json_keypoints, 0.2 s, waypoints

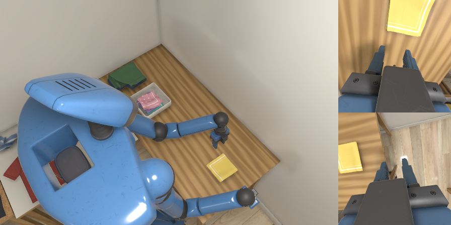R 459 -411 960, 37 2 -93, -2 -100 -3, 34. L 543 -95 934, -4 -12 -99, -100 3 4, 44. Base. Camera -26 -515 2378, 28 44 -85, 80 -60 -5
{"right": {"points": [413.5, -413.6, 1071.3, 459.1, -384.1, 960.9, 457.9, -437.7, 959.2]}, "left": {"points": [547.4, -81.0, 1052.6, 510.6, -93.8, 934.7, 574.7, -95.8, 932.3]}, "base": [0.0, 0.0, 0.000]}

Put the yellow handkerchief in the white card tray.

{"left": {"points": [561.5, -157.1, 1057.5, 520.4, -170.0, 941.0, 584.3, -172.6, 936.4]}, "base": [0.5, 0.0, 0.000]}
